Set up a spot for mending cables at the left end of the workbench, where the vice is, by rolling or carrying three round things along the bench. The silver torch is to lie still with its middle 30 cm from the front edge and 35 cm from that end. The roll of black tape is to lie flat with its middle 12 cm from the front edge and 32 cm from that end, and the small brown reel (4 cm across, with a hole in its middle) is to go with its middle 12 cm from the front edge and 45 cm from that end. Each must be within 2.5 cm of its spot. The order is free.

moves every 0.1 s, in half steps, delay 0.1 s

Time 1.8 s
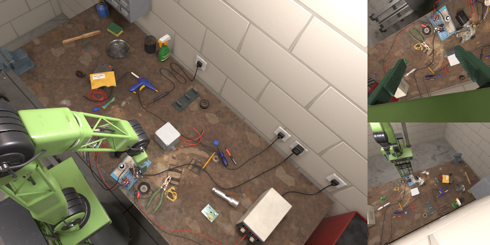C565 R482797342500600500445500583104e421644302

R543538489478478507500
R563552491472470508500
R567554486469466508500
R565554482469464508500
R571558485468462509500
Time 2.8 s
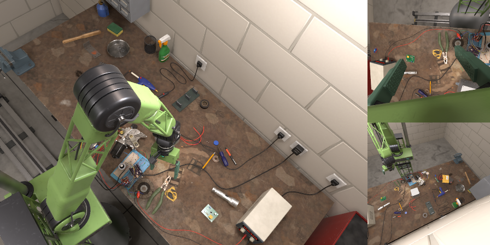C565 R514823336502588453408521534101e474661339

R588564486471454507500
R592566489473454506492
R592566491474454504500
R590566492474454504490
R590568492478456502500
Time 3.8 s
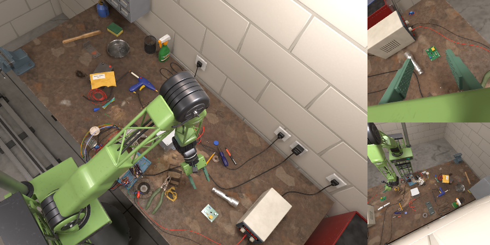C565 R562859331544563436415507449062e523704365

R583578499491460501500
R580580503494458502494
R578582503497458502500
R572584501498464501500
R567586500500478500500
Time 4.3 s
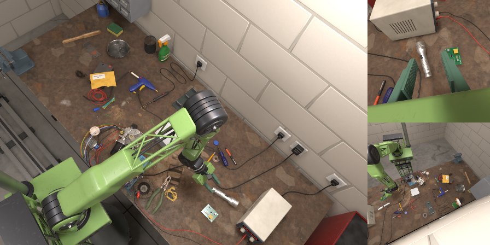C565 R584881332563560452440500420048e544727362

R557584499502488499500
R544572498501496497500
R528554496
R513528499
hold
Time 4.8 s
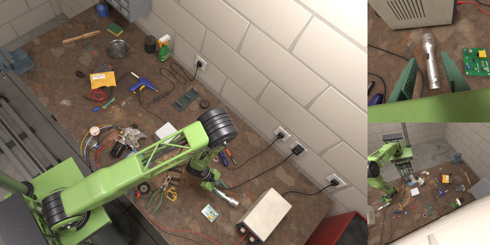C565 R597901332568560458448500415048e557748359

hold
hold
R506518498
R512538497501502502500
R517554494
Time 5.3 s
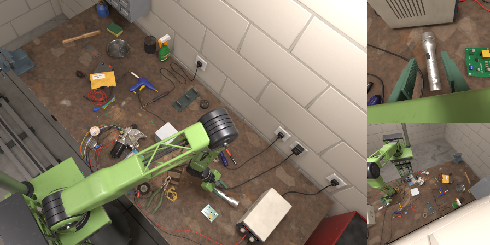C565 R598903331569560459448500414048e558750359

R519554493500502500500
R515546490
R512538492
R508526495
R507516496
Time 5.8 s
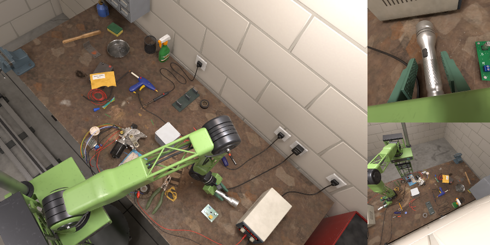C565 R603916330568560458447500415048e564762358

R503508498
hold
hold
R500500500500500500473
R500500500
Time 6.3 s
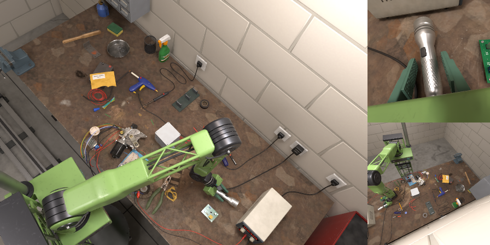C565 R603918329568560458447500415048e565765358

hold
hold
hold
hold
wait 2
R500476500
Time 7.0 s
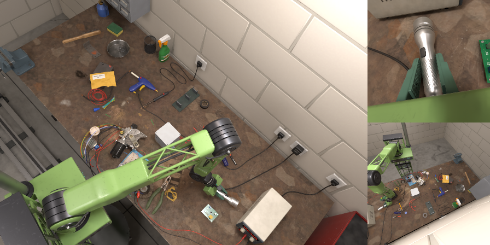C565 R603918329568560458447500415029e565765358

R498450501
R497420507500498500500
R498406515500494500500
R495404534500488500500
R491410553500484500500
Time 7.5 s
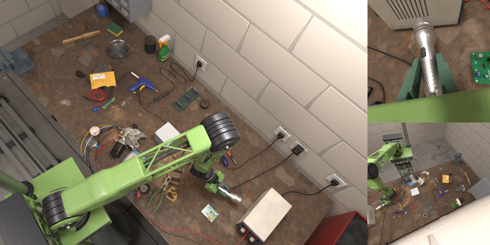C565 R603901332569561460450500414029e559750356

R486426575499480498500
R483440589499478498500
R480460598500476500500
R480472606500476500500
R479482608500478500500
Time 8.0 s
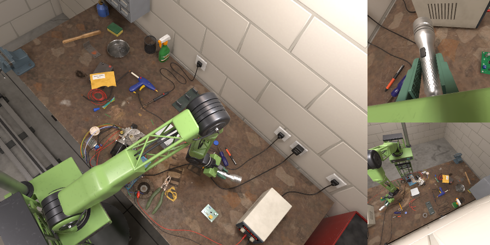C565 R598885354575561474468500405029e545732365

R478486607500480500500
R480488596501484497500
R484490579501488497500
R491494546
R495498515500498500500
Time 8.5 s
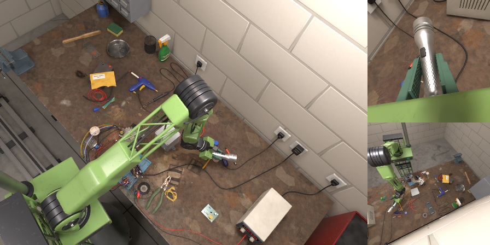C565 R593882379579560486482500402029e534729380

hold
hold
hold
B500501505
B499503514
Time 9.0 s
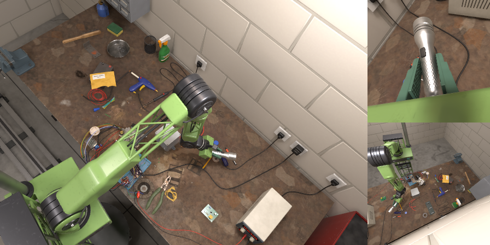C565 R593882379579560486483500401029e533729382

B499505524
B499507534
B499509543
B499511551
B499512559
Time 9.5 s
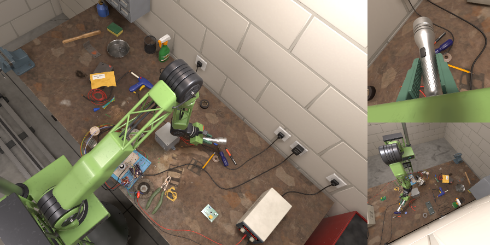C565 R578882404580560496494500400029e521729397

B500514566
R500498500 B501515571
B502517575
B502518578
B503518580
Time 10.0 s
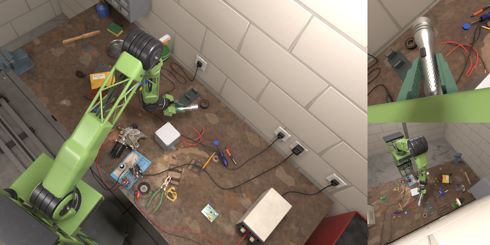C565 R536882453578560516520500402029e485728429

B505517581
B506517581
B507516579
B507515575
B507514571
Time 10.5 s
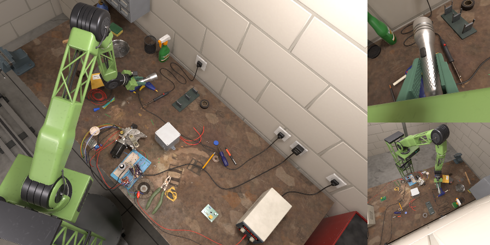C565 R476882496570560539549500413029e434728458

B508512565
B507510559
B506509551
B506507543
B505505534
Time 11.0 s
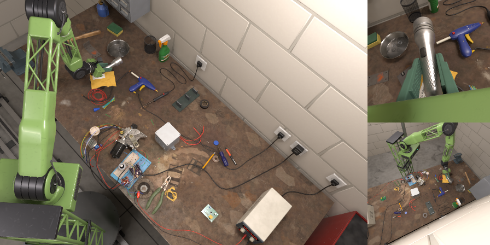C565 R425881516560560553567500426029e390729470

B503503524
B502502514
hold
hold
hold
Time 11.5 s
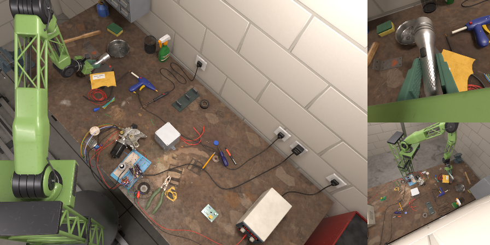C565 R411882520556560557571500430029e375728472

hold
hold
R468502513500496500500
R436506526500490500500
R409510536502484499500
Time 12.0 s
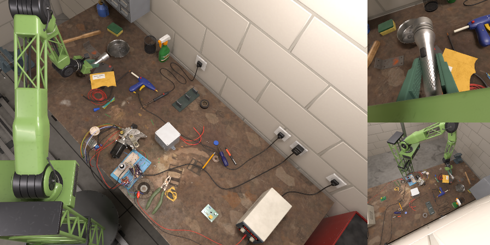C565 R407882522555560558573500432029e374729472

R403510541502480499500
R398512541500478500500
R395518541500476500500
R400530540500474500500
R408544538500474500500
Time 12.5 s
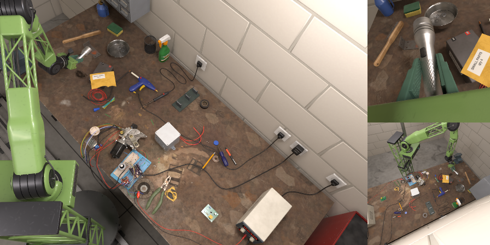C565 R380886532543560568585500447029e357733473

R421560532501478502500
R435578525501482502500
R455590519502486499500
R476592511502492499500
R490578504
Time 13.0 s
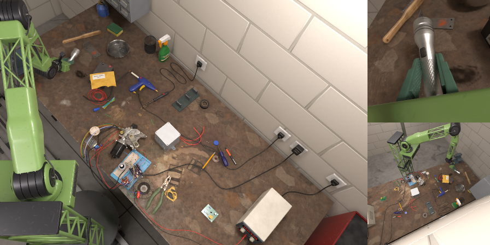C565 R362906539531560574593499462029e346750480

R497560499
R499540498
R502526499
R502510499
hold
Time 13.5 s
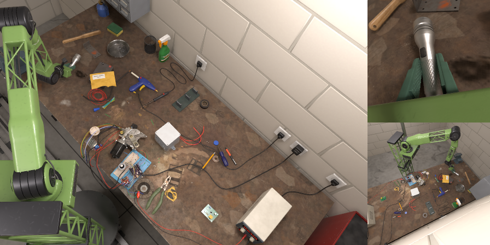C565 R362918539530560574593500462029e344765485

hold
hold
R500500500500500500518
hold
hold
hold
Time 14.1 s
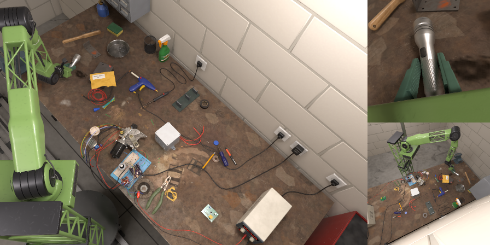C565 R362918539530560574593500462040e344765485

hold
hold
R500488500
R500464500
R504436500500502500503
R510414496500504500500
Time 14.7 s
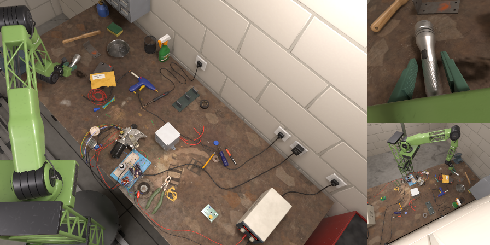C565 R362915539530560574593500463047e344762484

R522404490500508500505
R541404483500514500500
R560416476498518501500
R578432469500520500500
R589450465500520500500
